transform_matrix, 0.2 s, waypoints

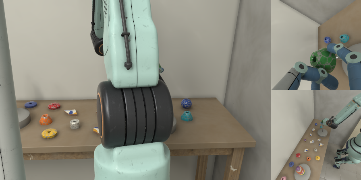R 479 -88 272, 56 -70 -45, -30 33 -89, 50, tips 0 29 102, 33 15 151, -30 16 151. Base. Camera -406 0 514, 93 -1 -37, -1 -100 1
matrix: -0.776 -0.300 0.555 0.479 -0.631 0.334 -0.701 -0.088 0.025 -0.894 -0.448 0.272; gripper: 0.050; thumb: 0.000 0.029 0.102; index: 0.033 0.015 0.151; middle: -0.030 0.016 0.151
base: 0.000 0.000 0.000

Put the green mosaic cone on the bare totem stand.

matrix: -0.776 -0.284 0.563 0.478 -0.631 0.330 -0.703 -0.107 0.014 -0.900 -0.435 0.275; gripper: 0.034; index: 0.021 0.013 0.149; middle: -0.018 0.014 0.149
